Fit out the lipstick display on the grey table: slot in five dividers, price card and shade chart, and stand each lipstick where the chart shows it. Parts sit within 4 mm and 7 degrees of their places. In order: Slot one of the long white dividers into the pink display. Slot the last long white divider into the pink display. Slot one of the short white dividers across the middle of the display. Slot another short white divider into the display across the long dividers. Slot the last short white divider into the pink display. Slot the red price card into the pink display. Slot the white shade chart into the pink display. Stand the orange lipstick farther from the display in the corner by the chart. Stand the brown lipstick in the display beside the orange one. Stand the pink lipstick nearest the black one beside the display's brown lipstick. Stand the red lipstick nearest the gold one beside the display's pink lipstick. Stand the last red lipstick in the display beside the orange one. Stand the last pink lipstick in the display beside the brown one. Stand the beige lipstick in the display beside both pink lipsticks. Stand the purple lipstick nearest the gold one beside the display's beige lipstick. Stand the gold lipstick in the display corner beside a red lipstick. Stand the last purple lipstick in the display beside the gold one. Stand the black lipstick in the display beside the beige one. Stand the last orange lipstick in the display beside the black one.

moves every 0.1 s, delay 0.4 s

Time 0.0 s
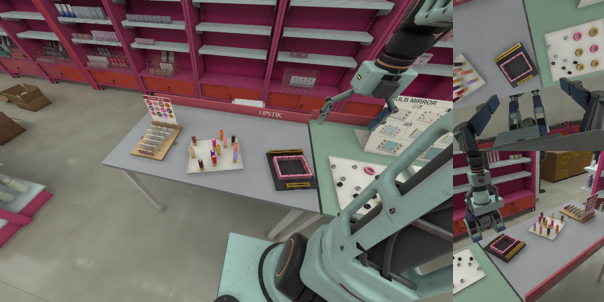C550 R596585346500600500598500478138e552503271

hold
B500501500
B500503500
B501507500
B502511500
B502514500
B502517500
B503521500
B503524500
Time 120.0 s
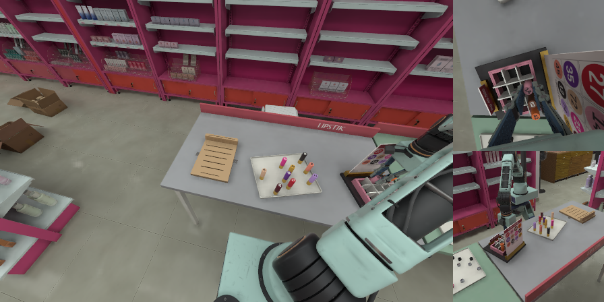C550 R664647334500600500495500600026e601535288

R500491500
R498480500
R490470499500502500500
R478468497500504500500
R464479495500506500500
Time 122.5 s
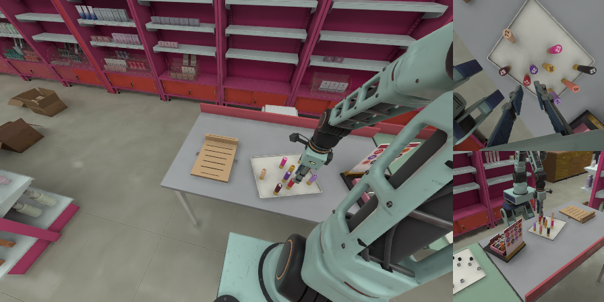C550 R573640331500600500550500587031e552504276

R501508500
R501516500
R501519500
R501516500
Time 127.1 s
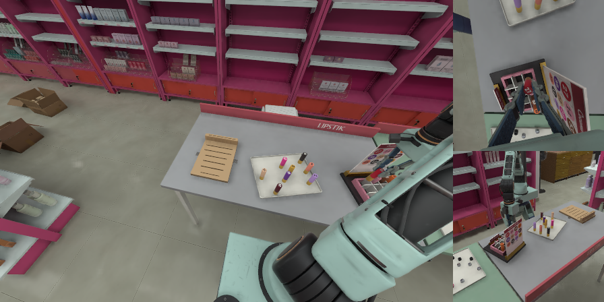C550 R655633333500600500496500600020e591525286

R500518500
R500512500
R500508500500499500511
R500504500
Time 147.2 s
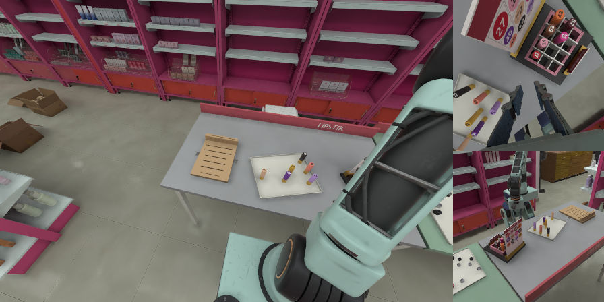C550 R629635328501600500574499433031e564513292

R447501510
R447501511
R447501510
R447501510
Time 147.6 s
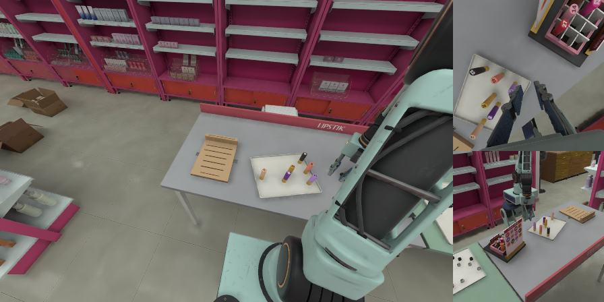C550 R606635332501600500574499433031e553508287

R447501510
R446501510
R446501511
R447502510
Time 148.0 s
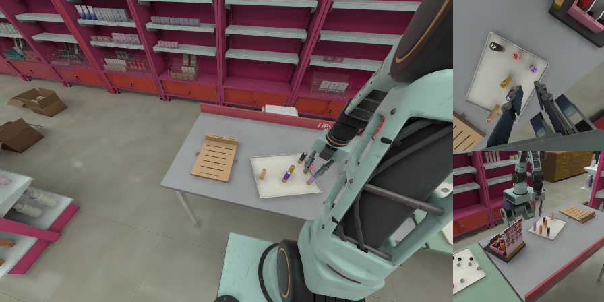C550 R585636336501600500574499433031e547506283

R449503510
R458507508
R470512506
R484513503
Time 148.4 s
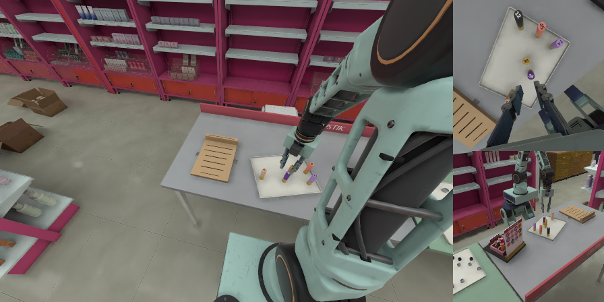C550 R562636340501600499574499433031e540505281

R494510501
R499505500501500501500
hold
hold
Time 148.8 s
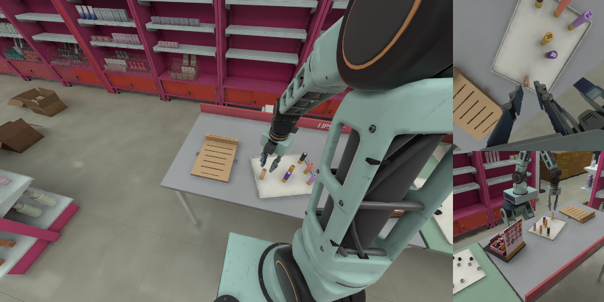C550 R543639344501600499574499433031e534506284

hold
R502508500
R504515500
R503518500
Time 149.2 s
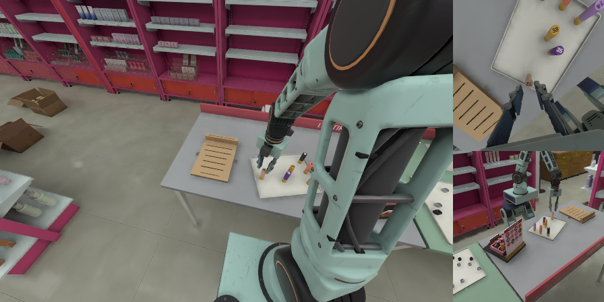C550 R542642344500600500574500433031e534507285

R501516500
R500510500
hold
hold
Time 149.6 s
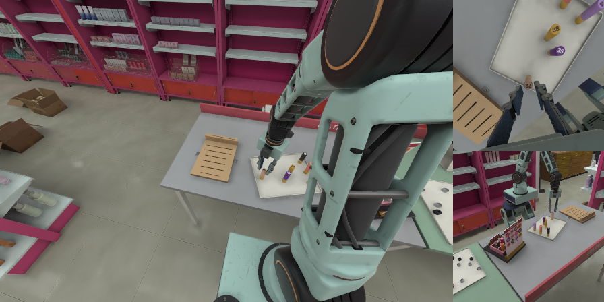C550 R543646344500600500574500433031e534509290

R500500500500500500469
R500500500
hold
hold
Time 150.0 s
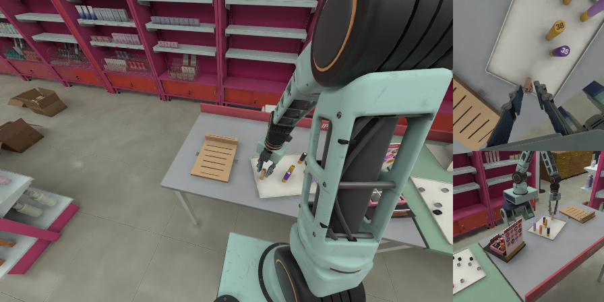C550 R543650344500600500574500433031e534510292

hold
hold
hold
hold
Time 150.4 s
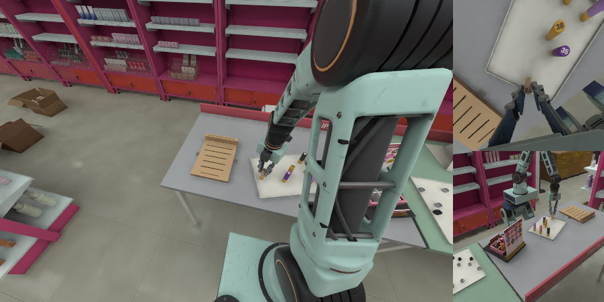C550 R543650344500600500574500433020e534510292

R500490500
R501477500
R504464498
R510456497
R522457496
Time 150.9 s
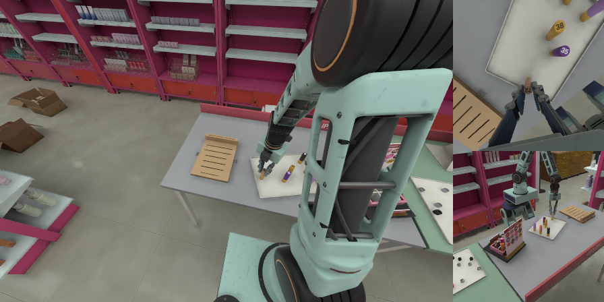C550 R543649344500600500574500433019e534509292

R534463494
R545476492
R551487490
R553496490
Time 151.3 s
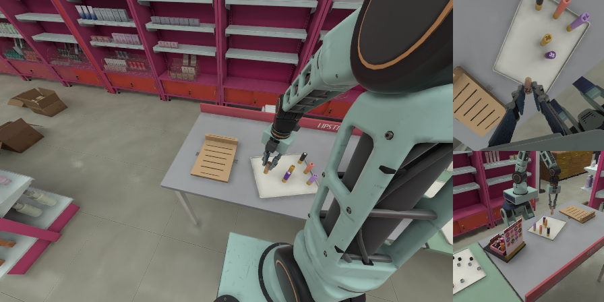C550 R548630343500600501574500433019e537503277

R554499490
R554500490
R554499490
R553499490
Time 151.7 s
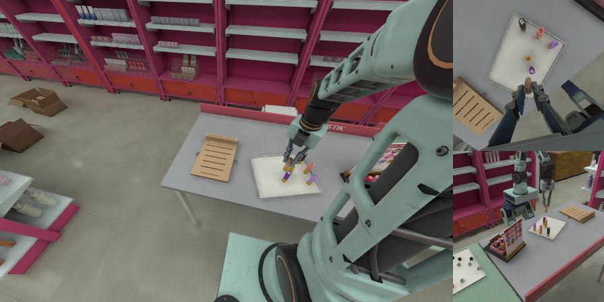C550 R566623339499600500574501433019e541502272

R553499490e511506517
R553500490
R553500490
R554499489
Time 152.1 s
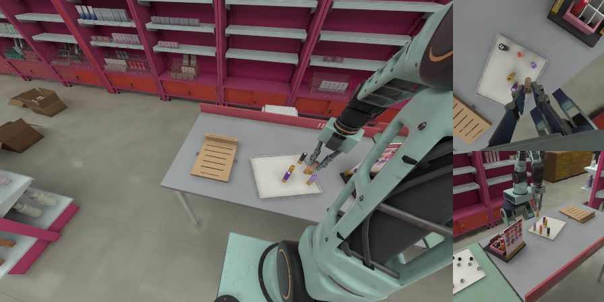C550 R593623334499600500574501433019e547504277

R553499490
R552499491
R554499492
R554500493
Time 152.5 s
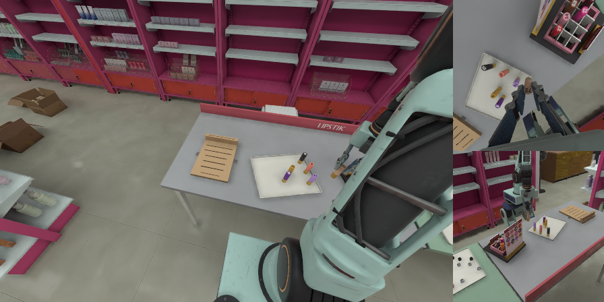C550 R613623330499600500574501433019e552507284

R553500495
R553503496
R550508497500500499500
R538516498
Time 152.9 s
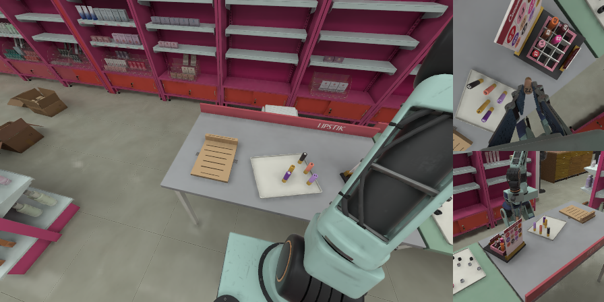C550 R637622327499600500574501433019e565513291

R524521499
R511518499500500498500
R503512499
hold
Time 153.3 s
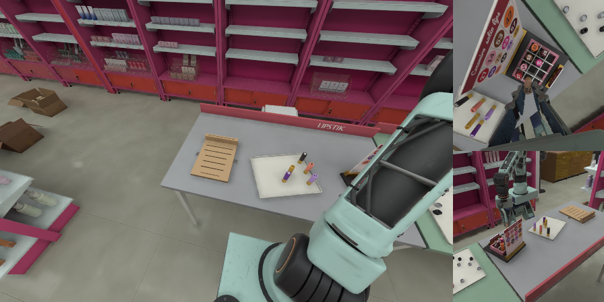C550 R659625325499600500574501433019e580523296

hold
hold
R500500500
R500501500
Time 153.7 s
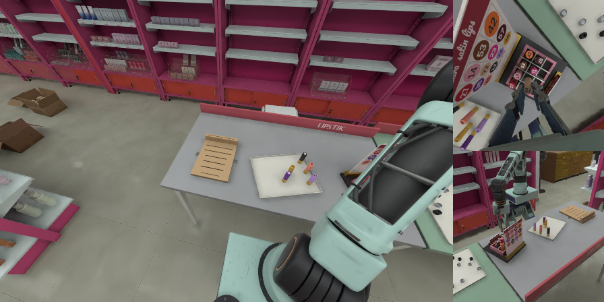C550 R663632324500600500574500433019e586529298

R500507500
R500514500
R500522500
R499526500
R499525500
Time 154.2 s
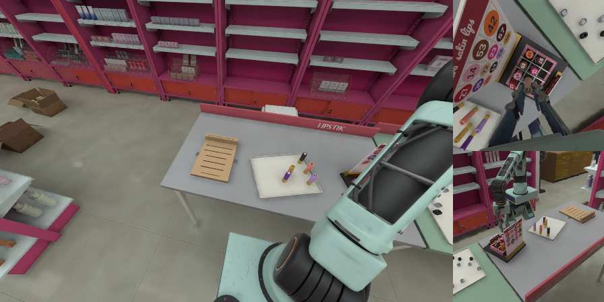C550 R663633324500600500574500433019e586529299

R500520500
R500512500
R500508500500500500511
hold
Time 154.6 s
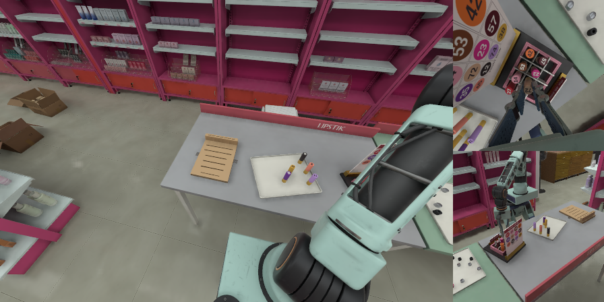C550 R663644324500600500574500433019e589533300

hold
R500500500
hold
hold
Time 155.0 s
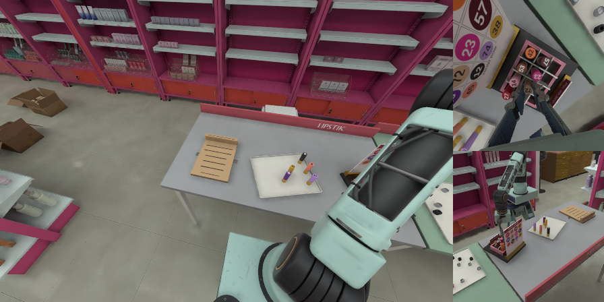C550 R663647324500600500574500433028e590534301

R500490500
R498479500
R489470501e483483496
R476469501e474477495
R461479503e468474494
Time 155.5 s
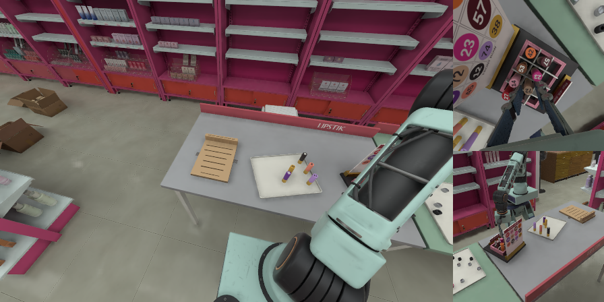C550 R663646324500600500574500433031e589534301

R451494504e466475494
R447502505e467479493
R447502506e468481492
R447501507500500501500e469483491
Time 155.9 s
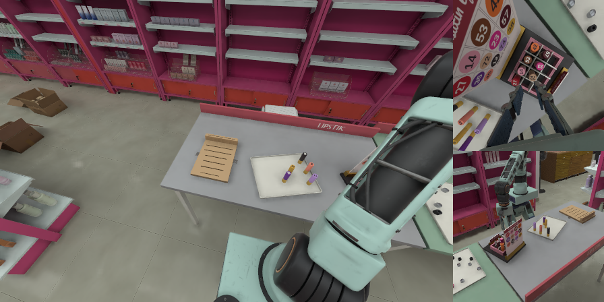C550 R653634325501600500574500433031e579524298

R447501508
R447502510
R447502511
R447502512
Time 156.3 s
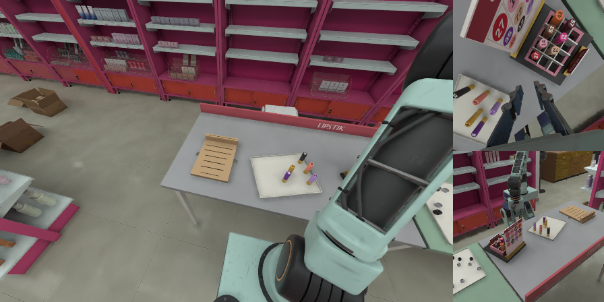C550 R630635328501600500574499433031e565515295

R447501512
R447501511
R448501511
R448502511
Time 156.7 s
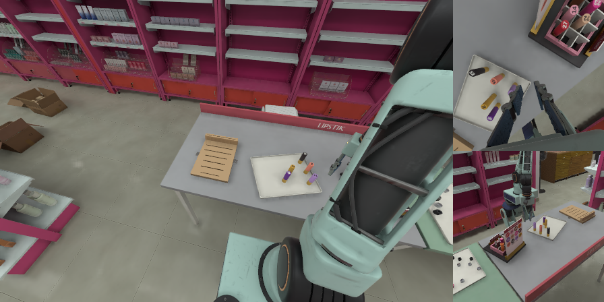C550 R609635332501600500574499433031e555511291

R448503511
R459508509
R471512507
R484513504
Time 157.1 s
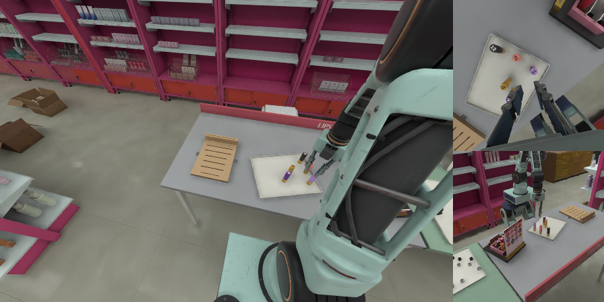C550 R586636337501600500574499433031e546507286

R494510501
R499505500
hold
hold
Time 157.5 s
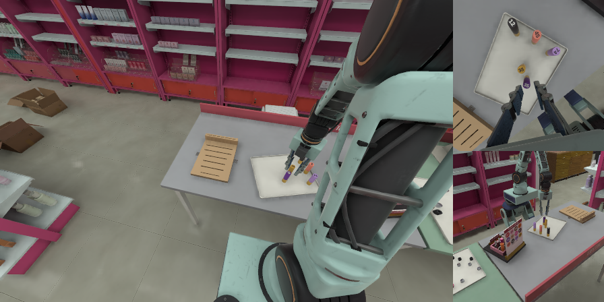C550 R570640340501600499574499433031e540507286

R500508500
R500516500
R500518500
R501515499
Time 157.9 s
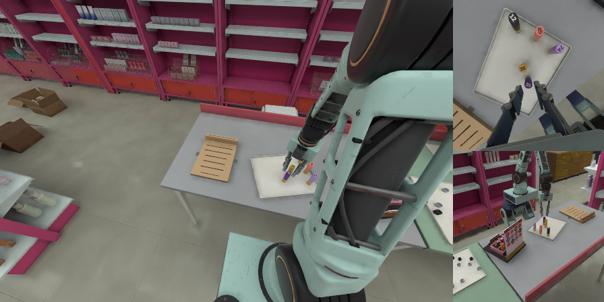C550 R569642340500600499574499433031e540508288

R501509499
hold
hold
R500500500501500500469
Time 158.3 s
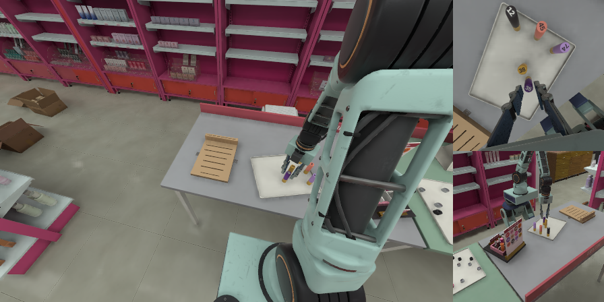C550 R569649340500600499574499433031e541510293

hold
hold
hold
hold
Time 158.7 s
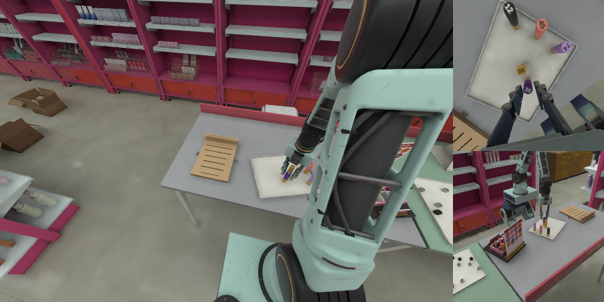C550 R569650340500600500574500433031e541510294

hold
hold
hold
R500489500
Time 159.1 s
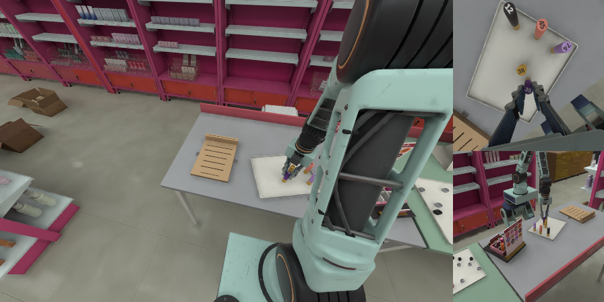C550 R569650340500600500574500433019e541510294

R500477500
R504464499
R511455498
R523456495
R535463492
R546476490
